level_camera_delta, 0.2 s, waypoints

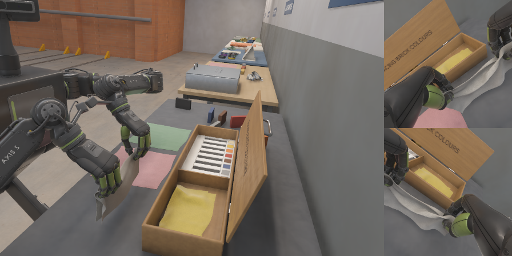R -189 414 555, 0 99 10, 99 1 -14, 0, tips 16 43 122, 21 57 125, 4 58 125, -13 53 121, -28 55 109. L -150 412 717, -2 99 -10, -95 1 31, 0, tips 16 -42 122, 21 -56 124, 4 -56 125, -13 -53 121, -28 -54 109. Base. Camera 1357, 3 39 92, 100 -7 0

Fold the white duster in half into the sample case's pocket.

R518499505500500500500t500509496i500491497m500497498r500500500l500500500 L519498506500500500500t500498499i500502499m500501500r500500500l500499500 B500500500
